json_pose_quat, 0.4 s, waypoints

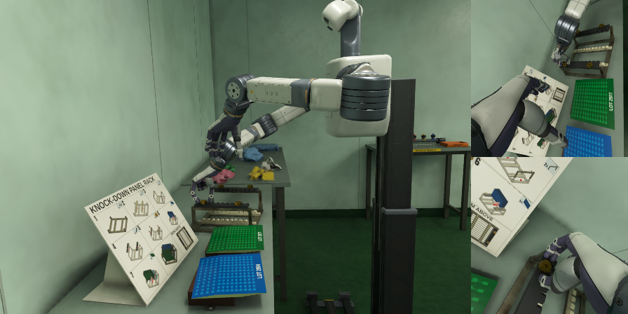R 620 18 956, 0 -1 -100, 100 -8 0, 33, tips 14 22 124, 24 70 125, 6 70 125, -10 40 60, -22 40 54. L 476 294 1175, 0 -1 -100, -64 77 -1, 96, tips 15 12 123, 21 -106 124, 4 -106 125, -13 -107 122, -28 -104 102. Base. Camera 357 1312 1336, 10 -98 -16, -99 -9 -5
{"right": {"position": [0.620, 0.018, 0.956], "rotation": [0.001, 0.734, 0.679, -0.003], "gripper": 0.033, "thumb": [0.014, 0.022, 0.124], "index": [0.024, 0.070, 0.125], "middle": [0.006, 0.070, 0.125], "ring": [-0.010, 0.040, 0.060], "little": [-0.022, 0.040, 0.054]}, "left": {"position": [0.476, 0.294, 1.175], "rotation": [0.000, 0.340, -0.940, 0.003], "gripper": 0.096, "thumb": [0.015, 0.012, 0.123], "index": [0.021, -0.106, 0.124], "middle": [0.004, -0.106, 0.125], "ring": [-0.013, -0.107, 0.122], "little": [-0.028, -0.104, 0.102]}, "base": [0.000, 0.000, 0.000]}

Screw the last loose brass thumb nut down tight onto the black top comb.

{"right": {"position": [0.618, 0.019, 0.956], "rotation": [-0.004, 0.413, 0.911, -0.004], "thumb": [0.015, 0.022, 0.124], "index": [0.024, 0.071, 0.125], "middle": [0.006, 0.071, 0.125], "ring": [-0.010, 0.040, 0.064], "little": [-0.021, 0.039, 0.059]}, "left": {"position": [0.477, 0.294, 1.174]}}
